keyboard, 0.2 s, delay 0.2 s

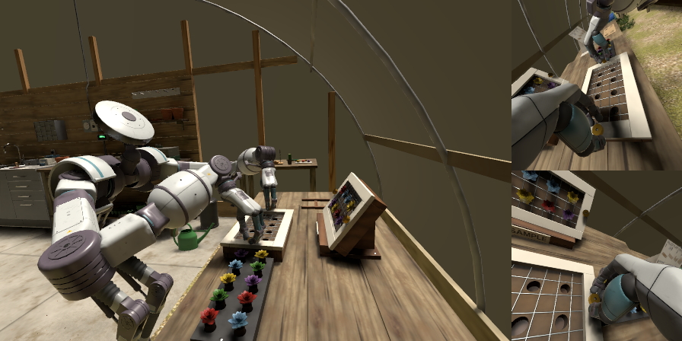R -41 362 757, 0 100 0, 75 0 -66, 17, tips 22 39 153, 34 78 155, 9 74 153. L 39 359 1071, 0 100 0, -18 0 98, 29, tips 21 -33 153, 34 -83 155, 9 -83 154. Base. Camera 445, -1 18 98, 100 6 0

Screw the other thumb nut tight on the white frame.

R> x15 thumb -1 -1 0 L> f1 q14
